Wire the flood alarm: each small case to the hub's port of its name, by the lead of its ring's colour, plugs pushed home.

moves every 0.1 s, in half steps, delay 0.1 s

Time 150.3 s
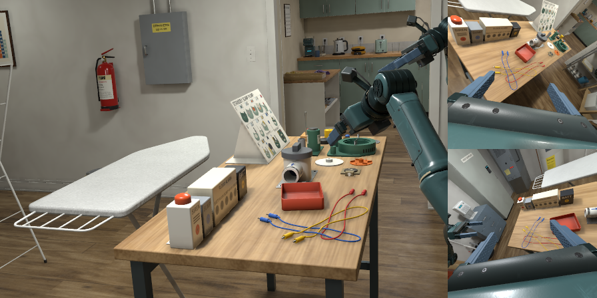C513 R612536623412544482493525597110e687571670 L567561542482554582589474537110e594583444

hold
B502502502
B506508508
B511515515
B516522522
B520527527
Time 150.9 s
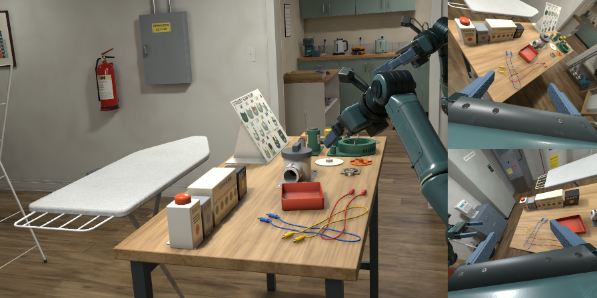C513 R605536617413544479490525596110e680571668 L563561535479554582588474539110e593583440

B523531530
B524533532
B523533533
B522531531
B520527527
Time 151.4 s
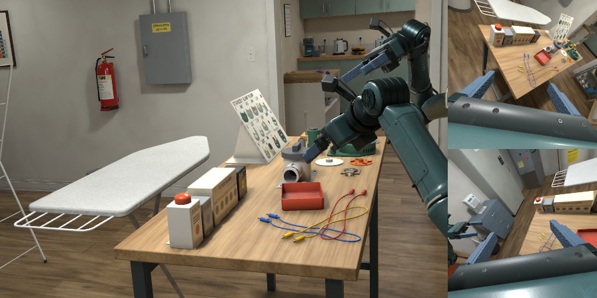C513 R579536594416544469478525594110e649571654 L547561507470554579583474550110e588583417

B516522521
B511515515
B505507508
hold
hold
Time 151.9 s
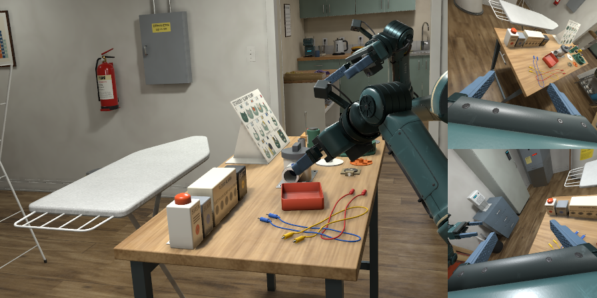C513 R567536580418544464473525593110e630571643 L540562492465554577580474554110e587583403

hold
hold
hold
hold
R496502502500502500460
R475506509504508498460
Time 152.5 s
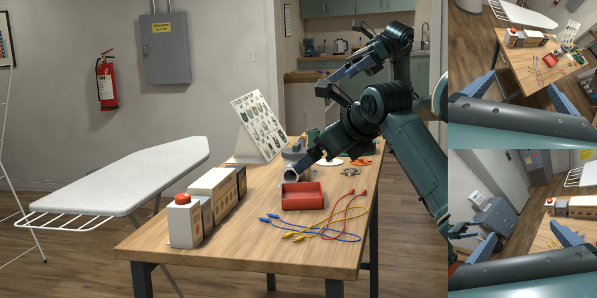C513 R567536581418544464473525593110e631571644 L541561493465554577580474554110e587583403

R450512516505514493460
R434522524507520491460e499456508
R427528529509526491460e461480497
R423538531509528489460e442496487
R423552531508530487460
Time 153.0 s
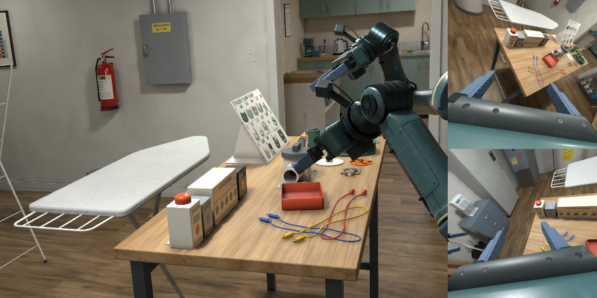C513 R554540586416550479489521597072e629563645 L541561493465554577580474554110e587583403

R431568532508532487463
R441580531508532487500
R455592530507530487500
R469600526505530487500
R481602524505528487500
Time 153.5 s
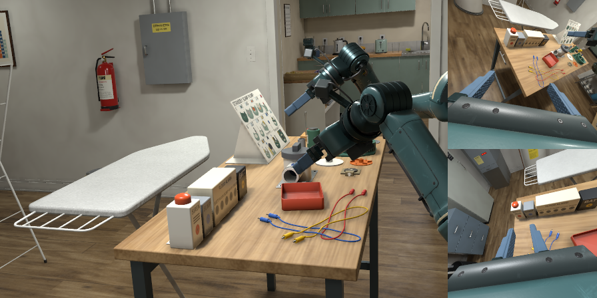C513 R536559595421562507519514597027e617569640 L541561493465554577580474554110e587583403

R485602522505526487500
R487604522503524488500
R488604520501524488500
R488604520501526488500
R486602520501526488500
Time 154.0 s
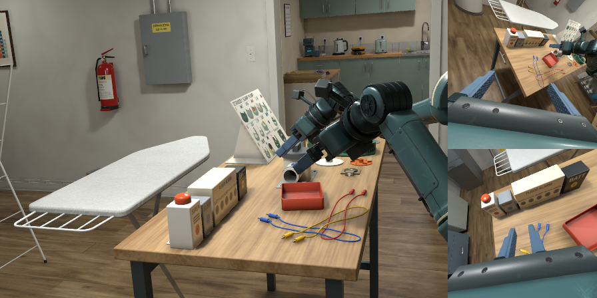C513 R532585601432569525542508590026e616578637 L541561493465554577580474554110e587583403

R486602520501524488500
R488604520499524488500
R490594517499524488500
R492578515499520490500
R495556511499514494500
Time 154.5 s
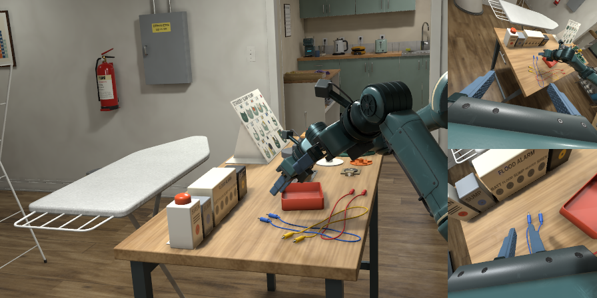C513 R528616607450577540565502576026e613589630 L541561493465554577580474554110e587583403

R497532506500508496500
R498516502500504498500
hold
hold
hold
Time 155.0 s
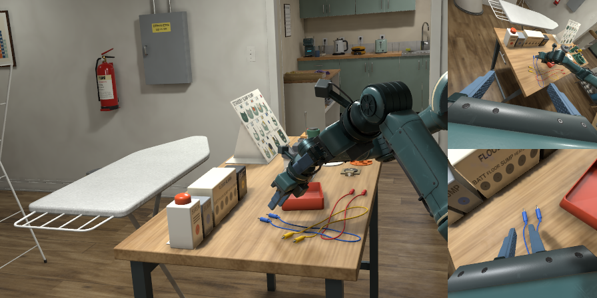C513 R527625609456579544571500571026e612592628 L541561493465554577580474554110e587583403

hold
R492512513
R481524526
R471536540
R467542542500502500500
R478546531
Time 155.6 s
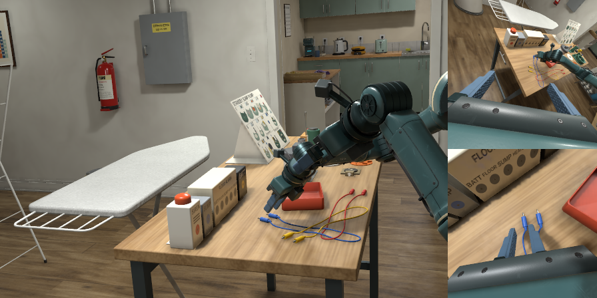C513 R523629614456579543571500571026e612592628 L541561493465554577580474554110e587583403

R488544518500500500492
R495534507
R498520500
R500510500
R500514500
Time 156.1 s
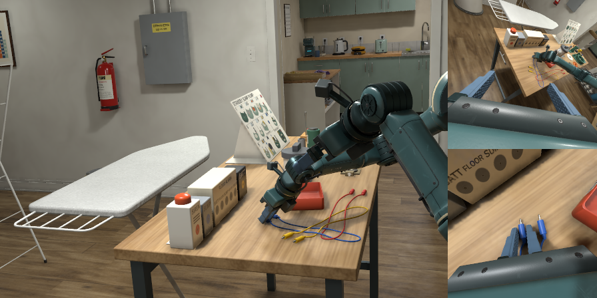C513 R519638619457579544571500570018e612594626 L541561493465554577580474554110e587583403

hold
hold
R500508500
R500504500500500498482
R500502500
hold
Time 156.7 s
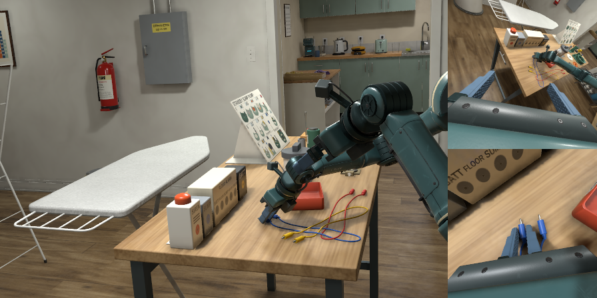C513 R519638619456578544571500570013e612594626 L541561493465554577580474554110e587583403

R502502502
hold
hold
R496480497500496500500
R487456490500492500500
R473436475500486500500
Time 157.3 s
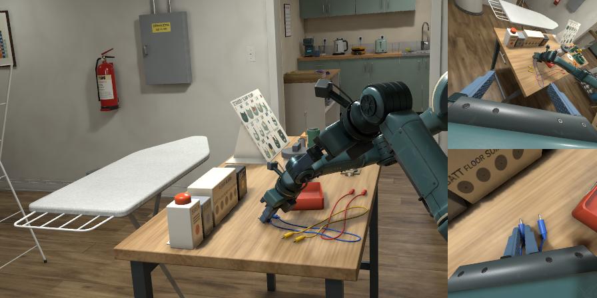C513 R519638619457579544571500570011e612594626 L541561493465554577580474554110e587583403

R461434458500478500500
R451456445500472500500
R448484440500466500500
R446502436500464500500
R446506438500466500500
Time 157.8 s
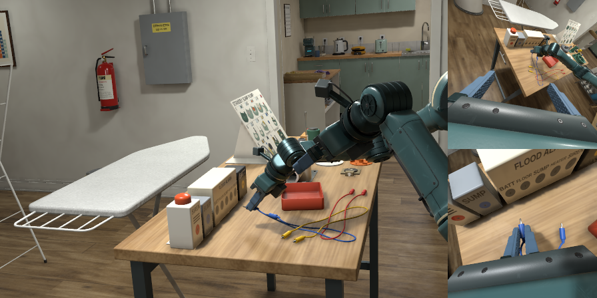C513 R508625607448579533553500585011e603591623 L541561493465554577580474554110e587583403

R448508454500472502500
R451508474500482502500
R463506492498492500500
R478504501
R490500503
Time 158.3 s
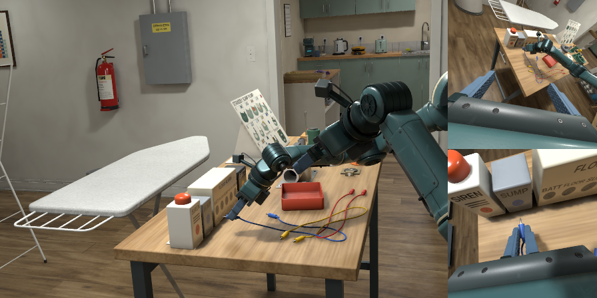C513 R495626597442579521533500594011e595590616 L541561493465554577580474554110e587583403

hold
hold
hold
hold
hold
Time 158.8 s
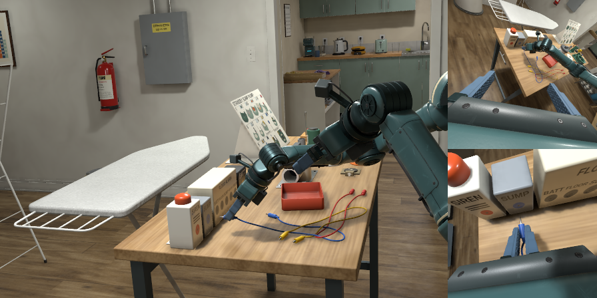C513 R494626597442579520533500594011e595590615 L541561493465554577580474554110e587583403

R487504506502498500500
R473506511
R471506510
R475506507
R481506506
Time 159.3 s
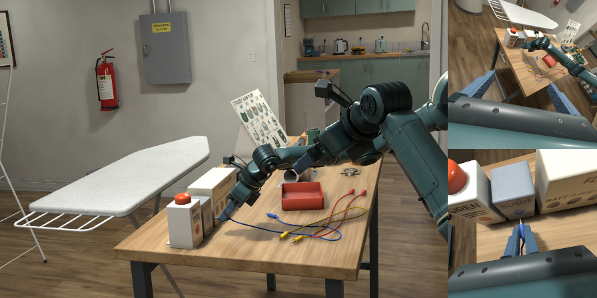C513 R489628599442579520532500595011e592589613 L541561493465554577580474554110e587583403

R484504504
R485500506
R487500506
R492500503
hold
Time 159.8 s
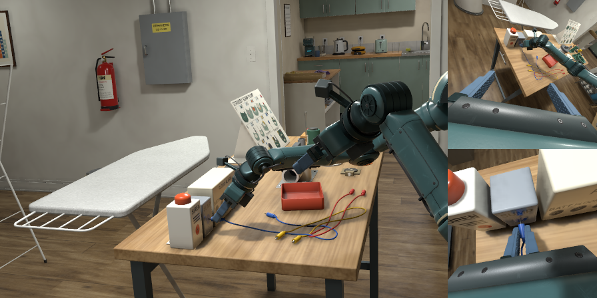C513 R485628601442579520532500595011e589588610 L541561493465554577580474554110e587583403

hold
R488500503
R481500506
R479502507
R477504509
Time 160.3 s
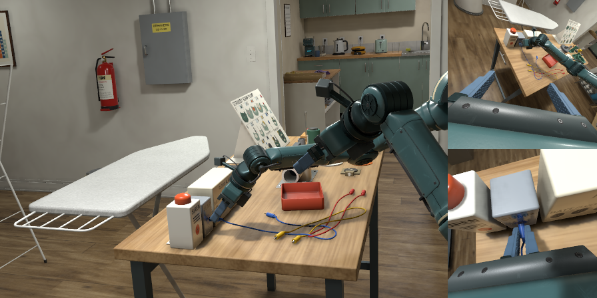C513 R483628601443580520532500595011e588588609 L541561493465554577580474554110e587583403

hold
R485504506
hold
hold
R494502503
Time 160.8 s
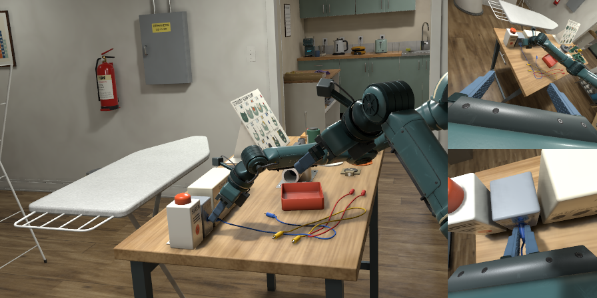C513 R482629601443580520533500595011e586587607 L542561493465554577580474554110e587583403

R502500500
R504500500
hold
hold
hold
R504500500500500500515
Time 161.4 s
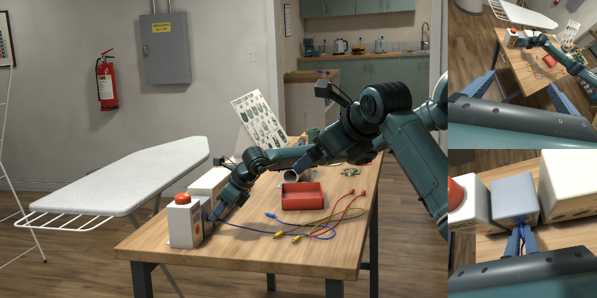C513 R482629601442579520532500595011e587588608 L541561493465554577580474554110e587583403

hold
hold
hold
R500500500
hold
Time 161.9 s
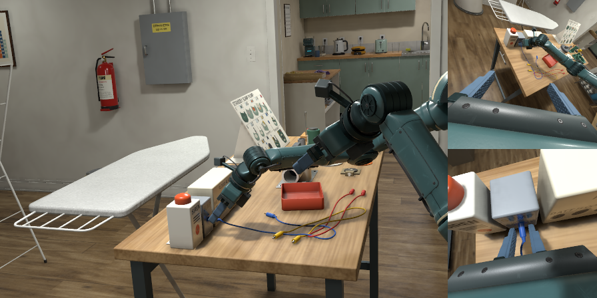C513 R483629601442579520532500595026e588588609 L541561493465554577580474554110e587583403

hold
R514484496
R529468492500502500500
R552462500500506500500
R574468509500512500500
R586484526500520500500
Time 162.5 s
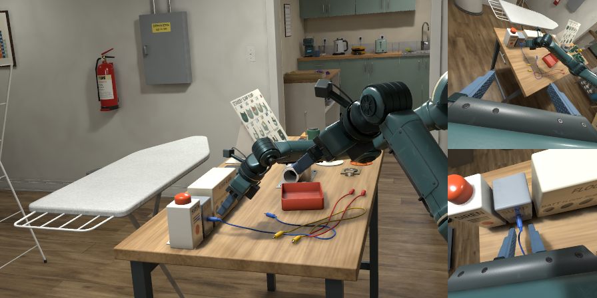C513 R491622601442579522535500594026e592588614 L541561493465554577580474554110e587583403

R589500536500526500500
R590508542500528500500
R590510544500528500500
R590510542500528500500
R587508540500526500500
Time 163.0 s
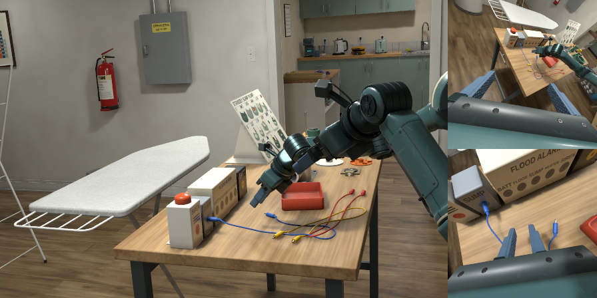C513 R516622611449578536557500582026e607589627 L541561493465554577580474554110e587583403

R577508537500524500500e548484534
R562508531500520500500
R543506519500514500500
R524502511500508500500
R511502507
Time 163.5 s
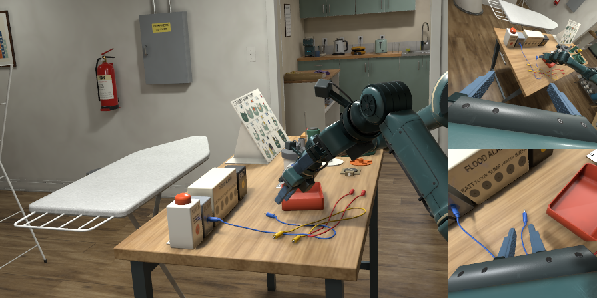C513 R533624618455577544570500571026e620587635 L541561493465554577580474554110e587583403

hold
hold
R500500498
hold
hold
hold
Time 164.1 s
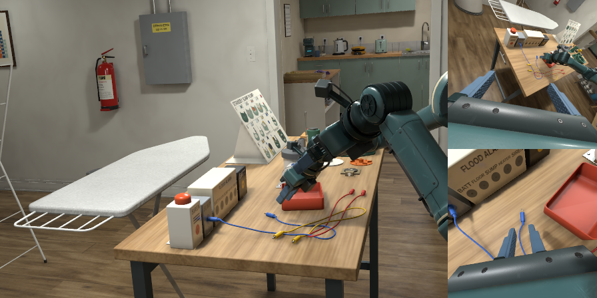C513 R534624618455577545571500571026e621586635 L541561493465554577580474554110e587583403

R489510511500504500500
R477524525500508500500
R466534534500510500500
R462540537500512500500
R473544527500508500500
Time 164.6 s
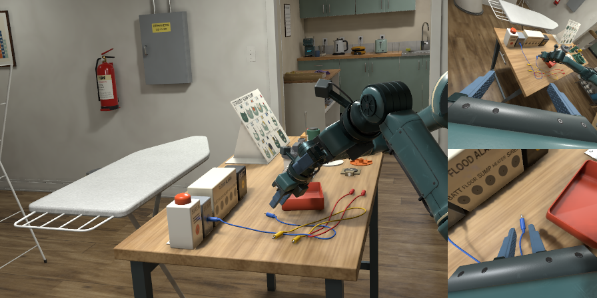C513 R528629624459578547575500566026e618588633 L541561493465554577580474554110e587583403

R486544516500504500492
R495534507
R498520500
R500510500
R500506500
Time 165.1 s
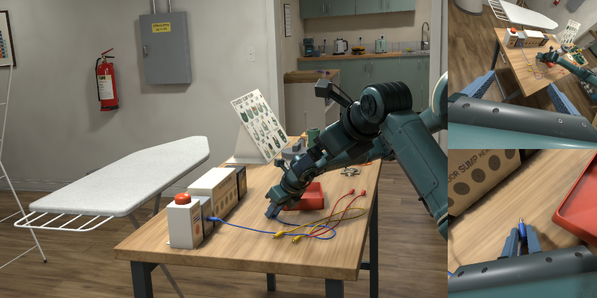C513 R525638627460578549577500563018e616592630 L541561493465554577580474554110e587583403

hold
hold
R500504500500500500482
hold
hold
hold
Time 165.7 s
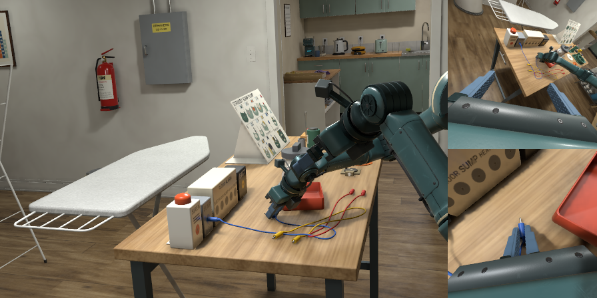C513 R525638627460577549577500563012e616592630 L541561493465554577580474554110e587583403

hold
hold
R498484502500496498500
R493460505500492498500
R483440508500486500500
R477438511500478500500
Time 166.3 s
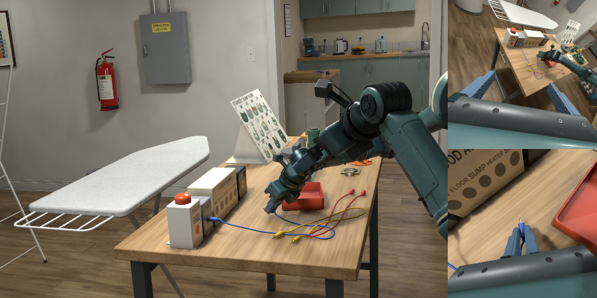C513 R524633628458578547574500567011e616590631 L541561493465554577580474554110e587583403

R473456511500472500500
R473478511500470500500
R475492513500468502500
R475500513500468502500
R475506513500468500500
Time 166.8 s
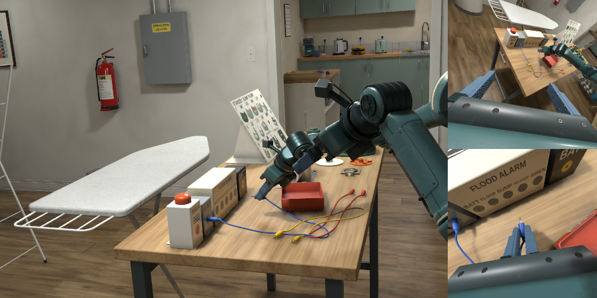C513 R517624631447577534553500585011e617584635 L541561493465554577580474554110e587583403

R473508511500470498500
R467508512500476500500
R463506512500482500500
R471504510500490500500
R483504506
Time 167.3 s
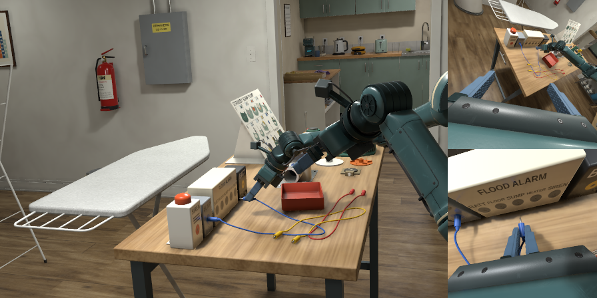C513 R508626635441578521533500594012e616583635 L541561493465554577580474554110e587583403

R492502503
hold
hold
hold
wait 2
R489502505
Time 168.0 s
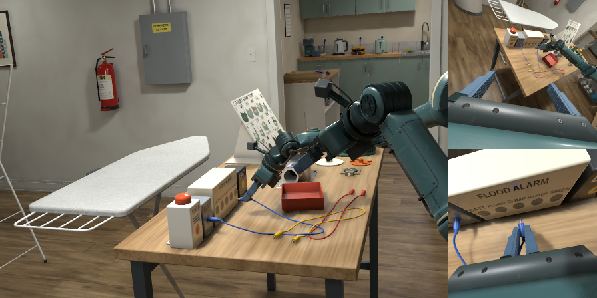C513 R507627635441578520532500595011e614583634 L541561493465554577580474554110e587583403

R475504509
R473506509
R477506507
R483504506
R484502504
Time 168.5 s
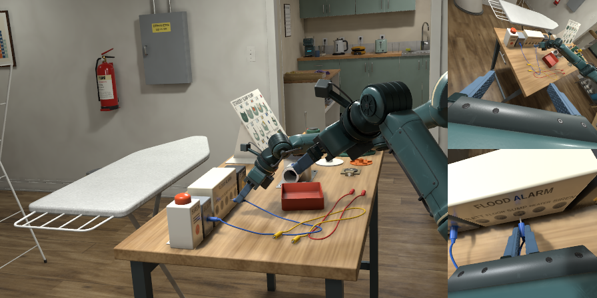C513 R501628637441578520532500595012e609584631 L541561493465554577580474554110e587583403

R486502504
R486502504
R490498503
R496498502
hold
